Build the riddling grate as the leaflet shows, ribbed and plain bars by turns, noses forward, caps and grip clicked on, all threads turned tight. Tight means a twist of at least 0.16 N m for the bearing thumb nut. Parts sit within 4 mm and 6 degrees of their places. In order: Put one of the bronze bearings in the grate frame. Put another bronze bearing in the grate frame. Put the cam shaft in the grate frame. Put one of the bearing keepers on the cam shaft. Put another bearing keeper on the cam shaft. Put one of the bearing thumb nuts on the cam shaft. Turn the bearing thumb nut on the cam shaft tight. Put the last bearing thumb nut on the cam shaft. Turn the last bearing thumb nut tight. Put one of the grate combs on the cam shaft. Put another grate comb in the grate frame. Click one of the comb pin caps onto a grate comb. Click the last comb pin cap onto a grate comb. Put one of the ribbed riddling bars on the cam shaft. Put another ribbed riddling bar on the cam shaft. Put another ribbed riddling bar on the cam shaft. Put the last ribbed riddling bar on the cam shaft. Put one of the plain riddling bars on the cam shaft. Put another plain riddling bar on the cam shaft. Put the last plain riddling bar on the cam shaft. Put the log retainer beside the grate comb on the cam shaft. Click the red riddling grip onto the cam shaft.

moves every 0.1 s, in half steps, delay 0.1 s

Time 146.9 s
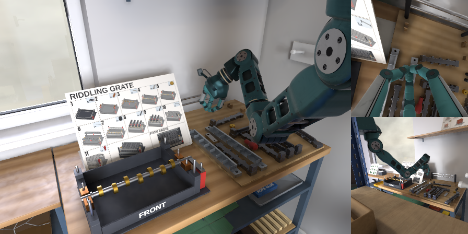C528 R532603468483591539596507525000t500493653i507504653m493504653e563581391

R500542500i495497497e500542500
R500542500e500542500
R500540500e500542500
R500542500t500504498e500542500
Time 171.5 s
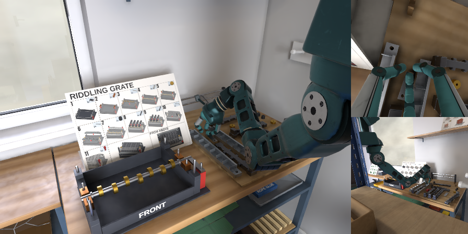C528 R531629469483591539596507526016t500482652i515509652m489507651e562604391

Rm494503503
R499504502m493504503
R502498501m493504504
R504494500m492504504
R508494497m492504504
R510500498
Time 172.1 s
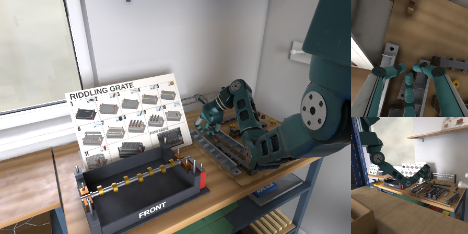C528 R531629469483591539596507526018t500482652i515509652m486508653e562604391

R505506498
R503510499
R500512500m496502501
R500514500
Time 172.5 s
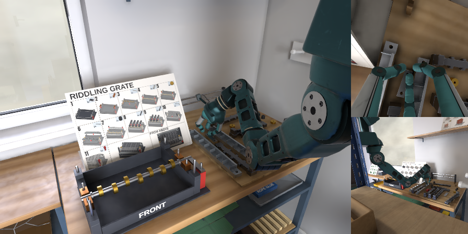C528 R532628469483591539596507526019t500482652i515509652m485509653e563604391

hold
R499514502
Rm494504502
hold
Rm493504503
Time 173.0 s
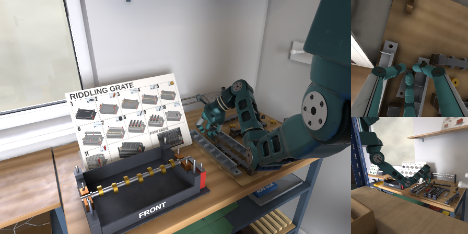C528 R532629469483590539596507526017t500482652i515508652m486508651e563604390

Rm493504504
hold
R498512504i501500501m492504504
R497512507m492505504
R495512511
R492512514m491505505
R490512518
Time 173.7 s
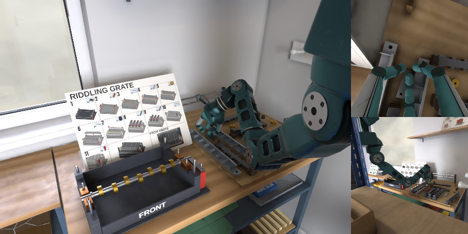C528 R532629469483591539596507526018t500482652i515509653m486508651e563603391

R491512516
Rm491505505
hold
hold
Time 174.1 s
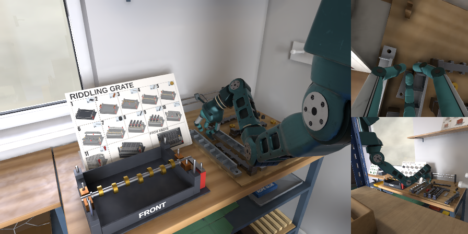C528 R531629471483591539596507526018t500482652i515509653m486508652e562602393

hold
Rm490506504
hold
R498512504
R494512508m489506505
R492512514
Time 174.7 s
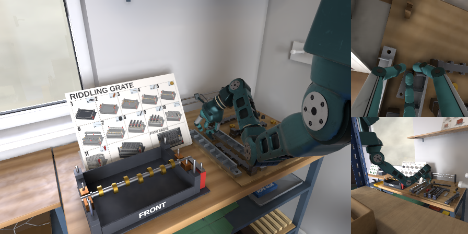C528 R530629472483591539596507526018t500482652i515509653m486508652e562602393

R489514519m489506505
R485514524
R483514530
R482514532
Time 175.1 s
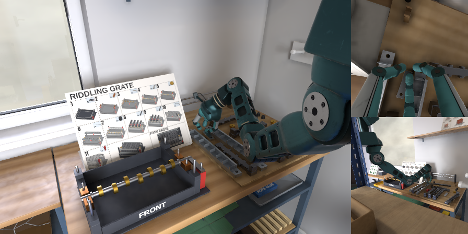C528 R529629475483591539596507526019t500482652i515509653m485509653e561599395

R481514533
R481514533
R481516533m490506504
R484516532
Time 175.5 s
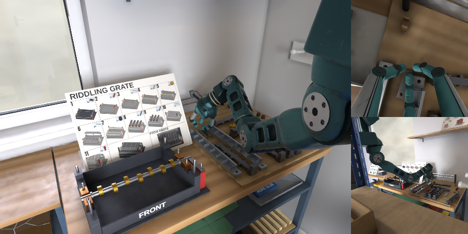C528 R526629480483591539596507526019t500482652i515509653m485509653e559594400

R484514532
R483514534
R483516534
R484516532
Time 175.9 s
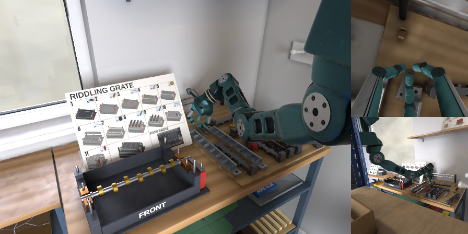C528 R523628487483591538596507526019t500482652i515509653m484509653e558587405

R485516530
R486516527
R488516523m491505504
R490512518
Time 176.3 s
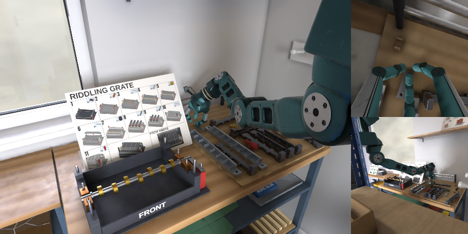C528 R520629492483591538596507526019t500482652i515509653m484509652e556578410

R495502511
R498488504
R504472495
R508458486m497502502
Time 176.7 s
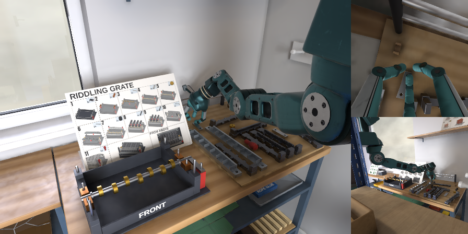C528 R519627494483591538596507526022t500482652i515509653m480511655e555574412

R510458482m505497498
R508470486m508495496
R503486493
R500494500
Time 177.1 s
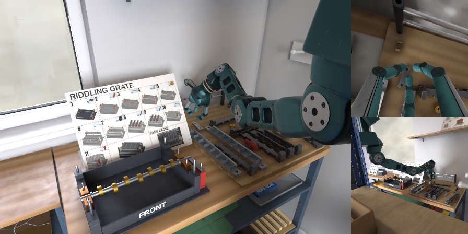C528 R521620491483591539596507526022t500482652i515509653m481511655e556579409

Rm502499499
hold
R500498500
R500490500
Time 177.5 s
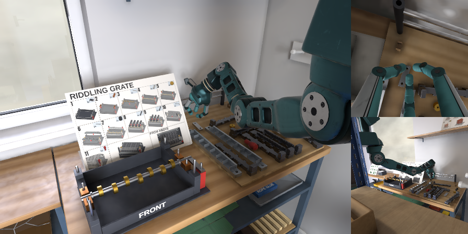C528 R521619491483591538596507526019t500482652i515509653m484509652e556579409

R500482500
hold
hold
hold
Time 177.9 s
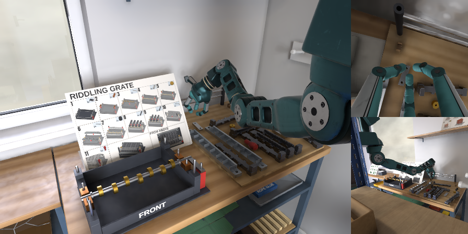C528 R521617491483591539596507526019t500482652i515509653m485509652e556579410

R500500500
Rt500496502i504502501m497502502
Rt500479506i518511505m482511506
Rt500458506i539523505m461523505
Rt500449501i550529499m450529499
Rt500456495i542524494m458524494
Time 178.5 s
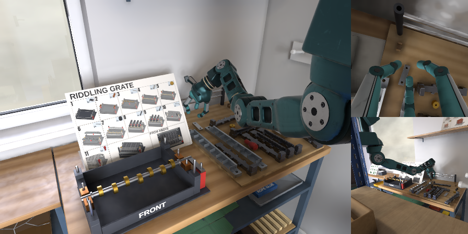C528 R521617491483591538596507526057t500462658i531518658m469518658e556579410

Rt500471494i525514494
Rt500484495m489506496
Rt500493498
hold
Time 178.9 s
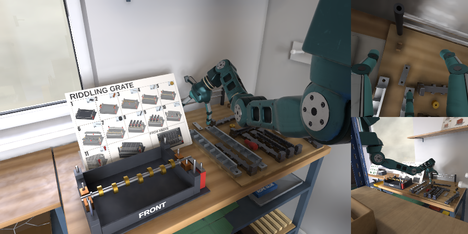C528 R521617491483591538596507526148t500417653i572542653m428541653e556579410

hold
R500500500500502500500t500503500m501500500
R500496500496508498500t500509500i495497500m506497500
R498494499494514498500t500513500i490494500m511494500
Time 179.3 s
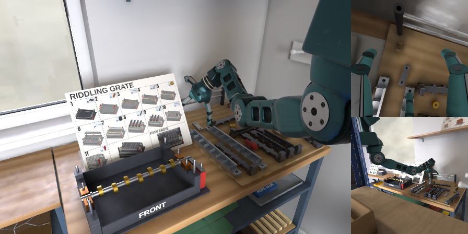C528 R521617491483591539596507526148t500415652i573542653m427542652e556579410

R497490501490524498500t500511500m510494500
R498490499485532496500t500509500i491495499m510494500
R497488501481540494500t500506500i491495499m510494500
R498488499478546495500t500505500i491495500m510494500
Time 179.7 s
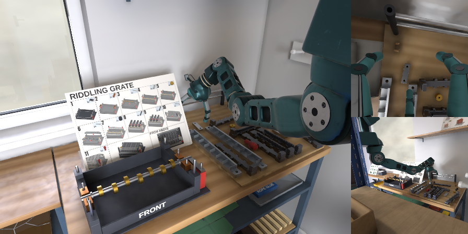C528 R521615491491594534599507510126t500429653i562536653m439535653e554577410

R499488497475550498500t500505500i490494500m510494500
R500488496474552500500t500506500i489494500m510494500
R501490492475552502500t500508500i490494500m510494500
R501494492479548504500t500508500i490494500m510494500
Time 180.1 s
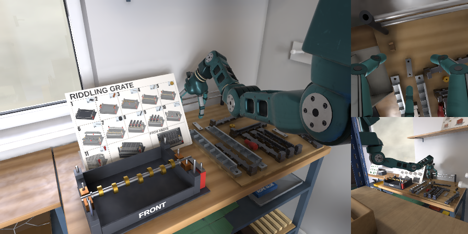C528 R521613490502598518596503474103t500436653i550529653m451528653e550570412

R501498492482542506500t500509500i490494498m510494496
R501500492484534506500t500509500i490494494m510494491
R501500494489524504500t500509500i490494490m510494487
R501500494495514502500t500510499i489494486m510494487
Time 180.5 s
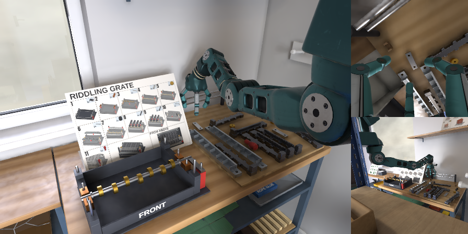C528 R521612488501600503584501446076t500446653i538522650m464521649e549567413

R500502496497506501500t500512493i490494489m509495492
Rt500512489i492496494m503498497
Rt500512486i497498498m503498499
R500500500500500500500t500511490i498499500
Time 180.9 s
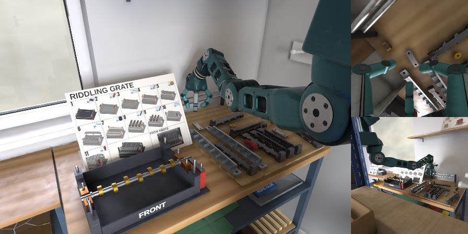C528 R521612487500600500580500440049t500461647i526515637m475515637e549567413

Rt500508496i497498498m504498498
R500506500t500494505i499500500m501500500e500508500
R500522500t500496501e500524500
R500538500t500501498e500538500
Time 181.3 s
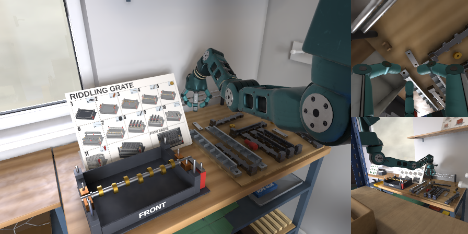C528 R521613487500600500580500440039t500470639i523513636m477513636e549567413

R500544500t500506495e500544500
R500538500e500540500
R500526500t500503499e500526500
hold
